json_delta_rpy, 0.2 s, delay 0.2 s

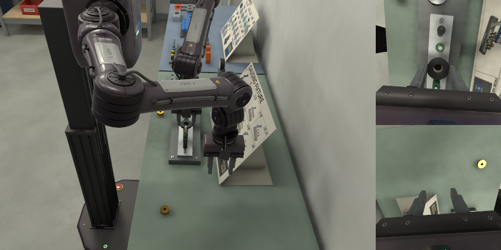R 411 -369 1043, 0 0 -100, -100 0 0, 50. L 304 -50 959, 0 18 -98, 100 -1 -1, 44. Base. Camera 308 -1025 1754, 0 77 -64, 100 2 3

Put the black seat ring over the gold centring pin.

{"left": {"position": {"x": -0.4, "y": 0.6, "z": -5.2}, "grip": 0.31}}
